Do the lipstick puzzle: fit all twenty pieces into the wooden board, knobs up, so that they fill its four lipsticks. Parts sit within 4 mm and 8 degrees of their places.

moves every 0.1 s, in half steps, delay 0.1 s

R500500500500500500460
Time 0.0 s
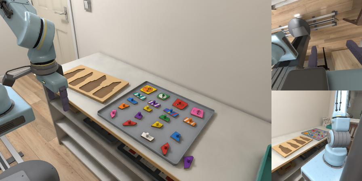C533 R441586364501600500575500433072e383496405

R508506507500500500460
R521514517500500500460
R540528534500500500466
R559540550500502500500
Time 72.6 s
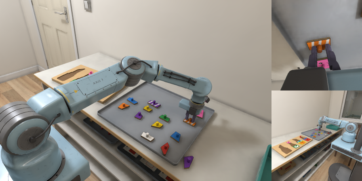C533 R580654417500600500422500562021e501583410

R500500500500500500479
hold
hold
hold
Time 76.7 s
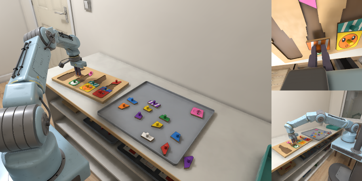C533 R416644509507600496585492447011e407566435

hold
hold
hold
R501502498
R501508498
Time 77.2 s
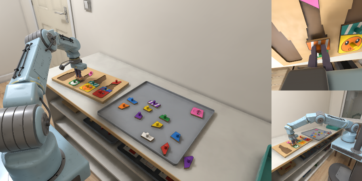C533 R416647510507600496585492447011e407567435

R501510498501500498500
R500510500
R500508500
R498506499
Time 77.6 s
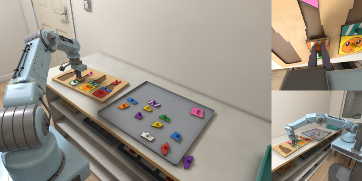C533 R416649509508600497585492447011e407568435

R499504497
R499502497
R498504499
R495504502
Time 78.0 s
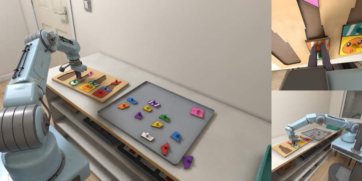C533 R416650509508600497585492447011e406568435

R495504502
R497506501504500506500
R500508500506500511500
R503508499506500511500
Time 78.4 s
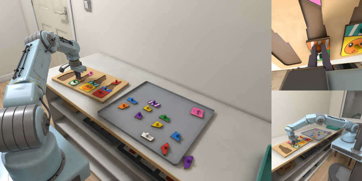C533 R416651509506600498585494447011e407568435

R503506499504500506500
hold
R500502500
hold
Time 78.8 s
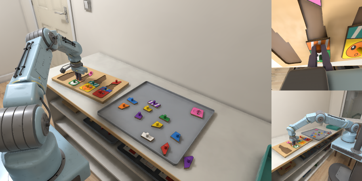C533 R416652509501600501585500447011e409566435

R500502500500500500515
R497502501
R497502503
hold
hold
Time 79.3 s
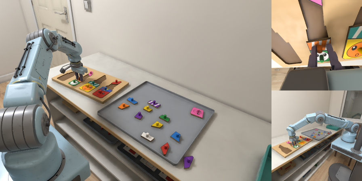C533 R415652509501600501585500447026e409566435

hold
hold
R497474501
R502448501500504500500
R530442489499518502500
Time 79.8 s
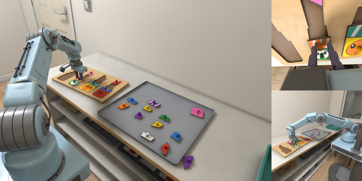C533 R415648510501600501585500447026e408565435

R566458470497534503500e517452490
R596476459494550504500
R610490452494562504500
R622498450496568505500
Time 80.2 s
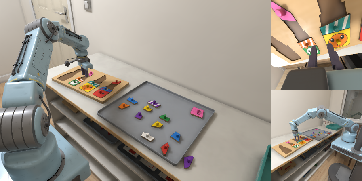C533 R431640503498600499565500424026e412555433

R620500449497568507500
R620500449497568507500
R620500449497566507500
R619500451499566508500
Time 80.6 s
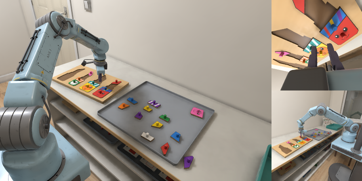C533 R457640492492600499519500402026e424549431

R622500450500568506500e560496496
R621500452500568506500e560500496
R618500453501566507500e565502494
R622500450503566508500e570504492
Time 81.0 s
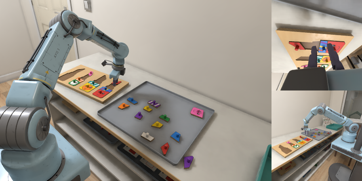C533 R483640481487599504468500405026e438548430

R619500451504566506500
R620500454505568504500
R620500454505568504500
R623500452507566505500
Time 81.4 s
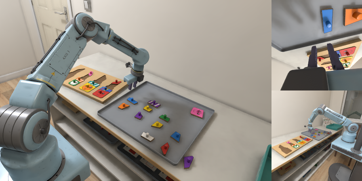C533 R510640470487598514426500433026e453549428

R623500451507566503500
R621500452507566503500
R623498452508568501500e562534486
R623500452507568499500
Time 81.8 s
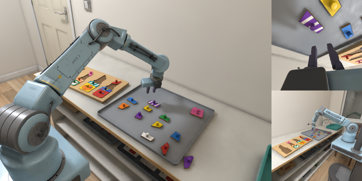C533 R537640459494597524402499478026e469553424

R625500451507566499500
R626500449507566499500
R626502449508568497500
R623500451509568495500
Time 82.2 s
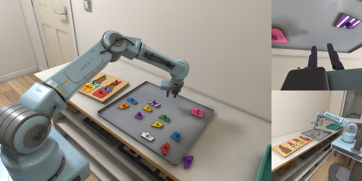C533 R564640448508595529404500529026e483562420

R621500452507566494500
R611508454507568494500
R593520462505566493500
R560528475505556493500
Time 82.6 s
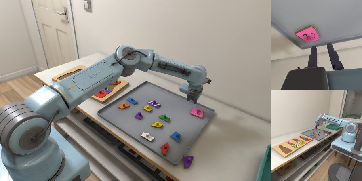C533 R589641438525594525431499573026e496574413

R530532489503542493500
R512520498500522494500
R502508501501508498500
Re496506505
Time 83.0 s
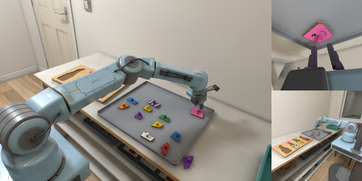C533 R596646435534592518452500588026e499583412

R499498502
hold
R500502500
R502512501
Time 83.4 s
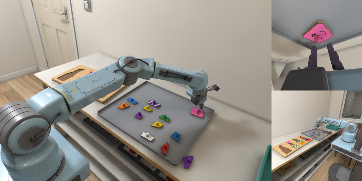C533 R596646435534592519453500588026e499584413

R502524501
R503528499
R502524501500500500495
R499520502
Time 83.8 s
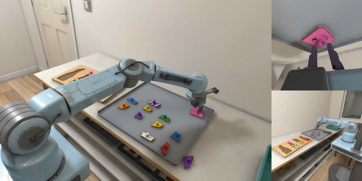C533 R596651435534592518453500588026e500586412

R497516503
hold
R499502502
R500500500500500500479
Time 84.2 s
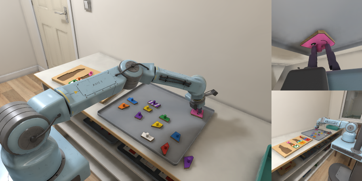C533 R596653435534592518453500588021e500588412

R500500500
hold
hold
hold
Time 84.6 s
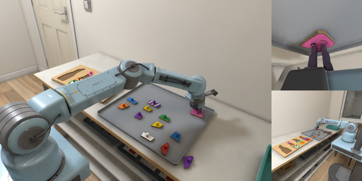C533 R596654436534592518453500588011e500588412

hold
hold
hold
R500486500
R500470500
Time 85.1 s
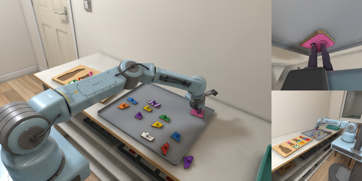C533 R596653435534592518453500588011e500588412

R500452500
R500446500
R499448502
R500460500
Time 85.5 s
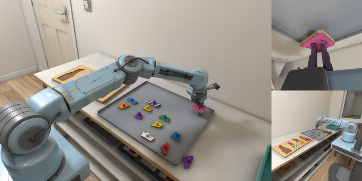C533 R596643435534592519453500588011e499583412

R502478501
R500492500
hold
hold
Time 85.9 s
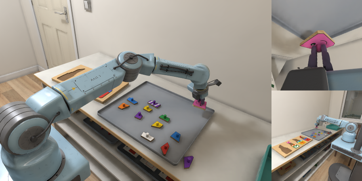C533 R596639436534592518453500588011e499579412

B500501500
B500508500
B499520500
B499534500
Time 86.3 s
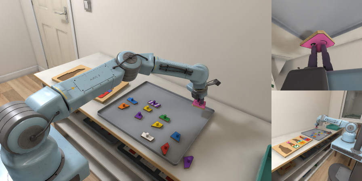C533 R594639437534592519453500588011e498579413

B500546500
B499554500
B499557500
B499557500
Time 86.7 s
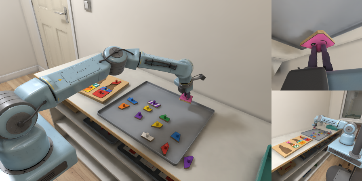C533 R578639450534592519453500588011e484579425

B499551499
R501498498 B500542499
B499531500
B499518500
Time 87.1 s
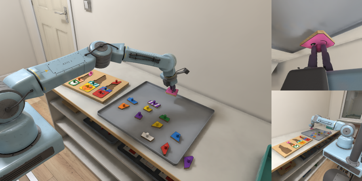C533 R563639464534592518453500588011e467579440

hold
hold
hold
hold
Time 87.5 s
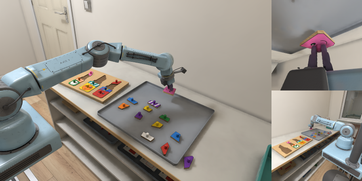C533 R561639465534592518453500588011e463579442

hold
hold
R480498507500492500500
R458498513500484500500
R426496524500476500500
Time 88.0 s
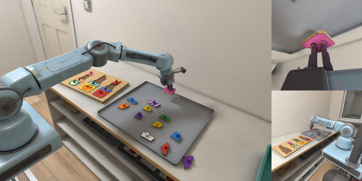C533 R559639466534592519451500587011e462578443

R402500530500472500500
R384500536498470499500
R377500537497470501500e411444540
R375500538499470502500e409448533
